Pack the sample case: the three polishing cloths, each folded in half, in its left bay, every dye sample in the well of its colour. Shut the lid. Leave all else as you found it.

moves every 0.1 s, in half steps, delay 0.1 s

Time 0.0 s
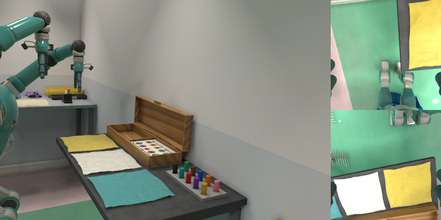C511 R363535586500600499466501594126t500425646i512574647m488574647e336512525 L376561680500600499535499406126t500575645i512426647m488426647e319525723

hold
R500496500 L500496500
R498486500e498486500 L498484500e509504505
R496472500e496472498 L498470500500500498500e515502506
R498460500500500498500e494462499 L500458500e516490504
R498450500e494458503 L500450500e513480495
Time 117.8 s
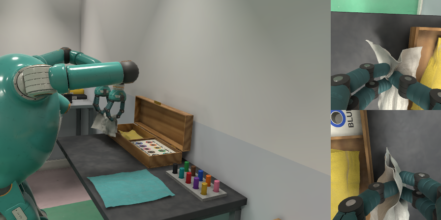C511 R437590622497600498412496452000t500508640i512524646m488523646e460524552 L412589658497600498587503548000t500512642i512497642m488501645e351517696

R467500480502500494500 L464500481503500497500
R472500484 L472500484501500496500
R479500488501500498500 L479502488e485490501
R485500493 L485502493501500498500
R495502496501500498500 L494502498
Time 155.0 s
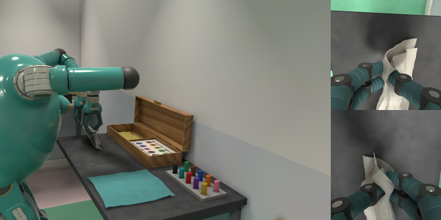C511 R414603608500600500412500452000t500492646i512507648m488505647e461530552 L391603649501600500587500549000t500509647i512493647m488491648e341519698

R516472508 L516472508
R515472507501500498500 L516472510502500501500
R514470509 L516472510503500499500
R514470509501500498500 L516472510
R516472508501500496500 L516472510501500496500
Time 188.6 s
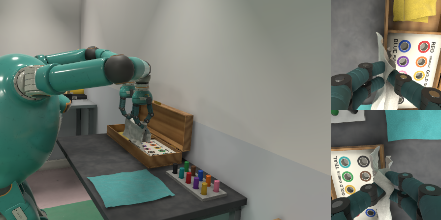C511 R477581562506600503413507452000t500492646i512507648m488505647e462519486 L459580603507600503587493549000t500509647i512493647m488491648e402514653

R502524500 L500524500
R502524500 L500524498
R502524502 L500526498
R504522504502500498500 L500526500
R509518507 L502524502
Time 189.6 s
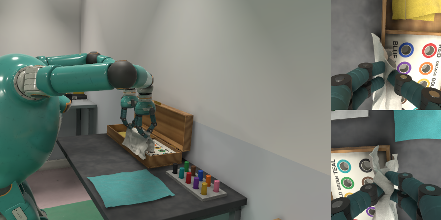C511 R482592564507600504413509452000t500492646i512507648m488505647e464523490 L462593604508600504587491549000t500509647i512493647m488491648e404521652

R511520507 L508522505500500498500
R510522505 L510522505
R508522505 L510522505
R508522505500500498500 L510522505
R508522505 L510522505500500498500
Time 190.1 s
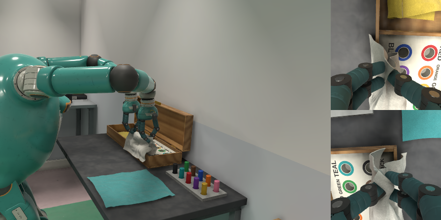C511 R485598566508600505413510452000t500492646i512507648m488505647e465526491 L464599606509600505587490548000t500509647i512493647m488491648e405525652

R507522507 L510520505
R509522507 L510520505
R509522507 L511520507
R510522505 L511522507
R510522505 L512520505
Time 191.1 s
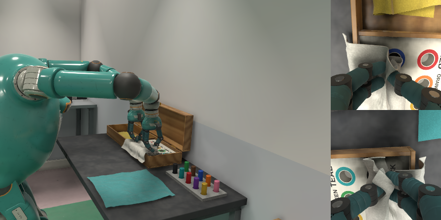C511 R490609569509599505413510452000t500492646i512507648m488505647e467532496 L470609609509599505587489548000t500509647i512493647m488491648e407532649

R504506502 L504506502
hold
R500502500
hold
hold
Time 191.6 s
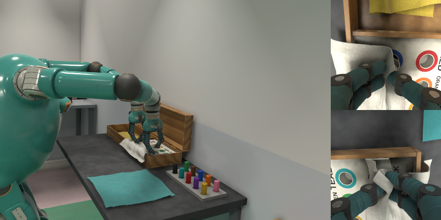C511 R490611569509599505413510452000t500492646i512507648m488505647e467533497 L471610609510599505587489548000t500509647i512493647m488491648e407533649

hold
hold
hold
hold
hold
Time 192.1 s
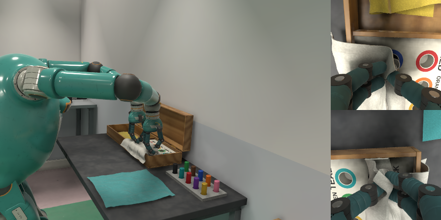C511 R490611569509599505413510452000t500492646i512507648m488505647e467533497 L471610609510599505587489548000t500509647i512493647m488491648e407533649

hold
hold
hold
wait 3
R502500500 L502502502
R504500502 L504502502
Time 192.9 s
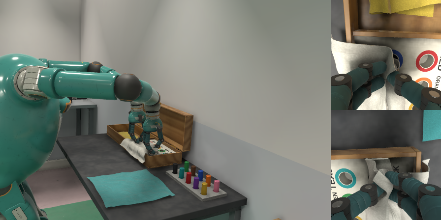C511 R490611569509599505413510452000t500492646i512507648m488505647e467533497 L471610610510599505587489548000t500509647i512493647m488491648e407533649

R506500504502500498500 L506502503502500500500
R508500505 L506500503502500498500
R510500505 L508500505
R511500507500500498500 L509500507
R511500507 L511502507500500498500
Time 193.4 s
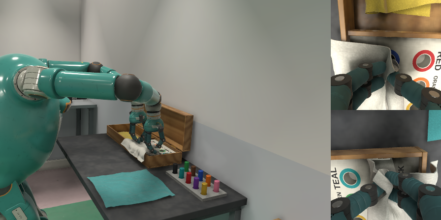C511 R492611571510599506413512452000t500492646i512507648m488505647e467533498 L472611610510599506587488548000t500509647i512493647m488491648e407533648

R511502507500500498500 L512502505
R511500507502500498500 L510502505502500498500
R513500507 L510500505
R512500505500500498500 L510500505500500498500
R508502505500500498500 L508502503500500498500
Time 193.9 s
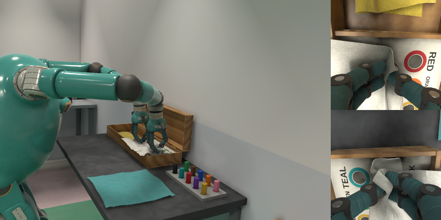C511 R496611572512599507413513452000t500492646i512507648m488505647e468534500 L475611612512599507587486548000t500509647i512493647m488491648e408534647

R506500504 L506502503
R504500502
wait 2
Rt500526485i500477488m500481489 Li500521489
Rt500517490i500486492m500489493 Lt500481489i500513493m500514492
Rt500500497i500502497m500505498 Lt500499496i500497498m500499497
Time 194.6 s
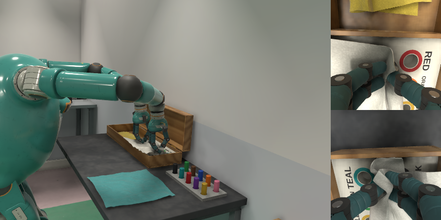C511 R497611573512599507413514452000t500492646i512507648m488505647e468534500 L476611612513599507587486548000t500509647i512493647m488491648e408534646

Rt500487500i500514499m500516500 L500498500t500512499i500486500m500488499
Rt500484500i500515499m500517500 Lt500515500i500485500m500486500
Rt500485501i500513500m500514500 Lt500514501i500487501
Rt500494500i500506500m500506500 Lt500506500i500494500
Lt500501500i500499500m500499500
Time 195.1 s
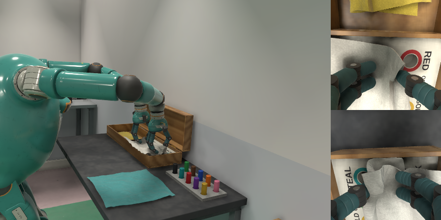C511 R497611573512599507413514452029t500476645i512522646m488522646e468534500 L476611612513599507587486548029t500524645i512478647m488478646e408534646

hold
R498500500 L498500500
R498498498m500499500
R498498498 L498500500
Rt500503500i500498500m500498500
R498500500t500507498i500495499m500496499 L498498498
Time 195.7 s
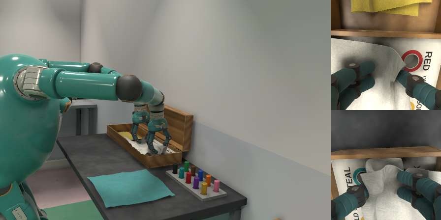C511 R496611573512599507413514452028t500477645i512522646m488522646e468534500 L476611612513599507587486548028t500523645i512478647m488478646e408534647

R498498500t500510497i500492498m500493498
R498494500t500506498i500495499m500495499 L498492500
R500486500t500494502i500504501m500503501 L500486500
R500478500500500502500 L500476500498500502500
R500472500498500504500 L500470500498500504500
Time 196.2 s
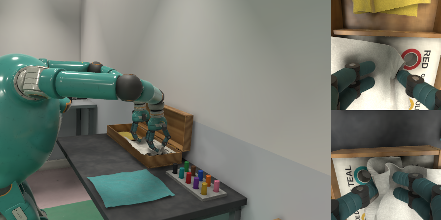C511 R496608573512599507413514452024t500479645i512520646m488520646e467533499 L475608612512599506587487548028t500523645i512478647m488478646e407532647

R500466500498500504500e500478504 L500464502498500504500
R498464500498500504500 L500462502498500504500
R496464502498500504500 L496464506500500504500
R494468505498500504500 L489468509500500504500
R489470511498500504500m500501500 L485470515498500504500
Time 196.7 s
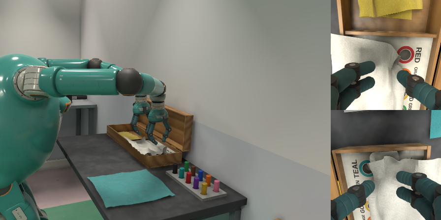C511 R495599573508600505413510452028t500477646i512522646m488521646e467528500 L474598613508600505587490548028t500523645i512478647m488478646e407527649

R487474513 L484474519498500504500
R489480511498500502500 L485482515
R491488507 L489488511
R496494504500500502500
hold
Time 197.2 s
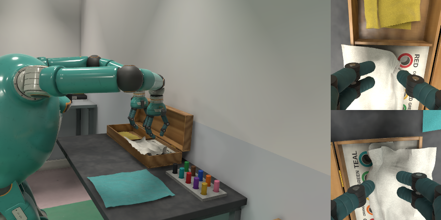C511 R493594576507600503413507452028t500477646i512522646m488522646e468526503 L471594616507600504587492548028t500523645i512478647m488478646e404524653

L500500500
hold
R500500502 L500500502
R495500508 L497500508
R491500517 L492500517
R485500531 L485502529498500502500
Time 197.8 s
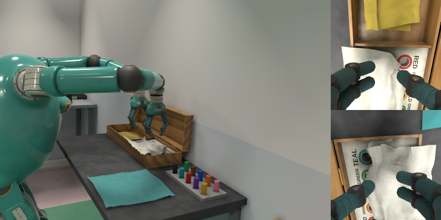C511 R492594577506600504413507452028t500477646i512522646m488522646e468526504 L470594618507600504587492548028t500523645i512478647m488478646e404524655

R480500540 L480502540
R473500552498500502500 L473502552
R469502562 L471502560500500502500
R466502565500500502500 L469502562
R466502563 L469502562
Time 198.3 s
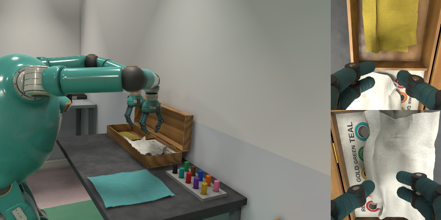C511 R485594592505600503413506452028t500477646i512522646m488522646e469528517 L463594632505600503587494548028t500523645i512478647m488478646e396523667

R469502562500500502500 L471504562500500502500e464492541
R469502562 L471506560
R470502564 L473504560
R470506564498500502500 L473506560498500502500
R471506562 L473506560
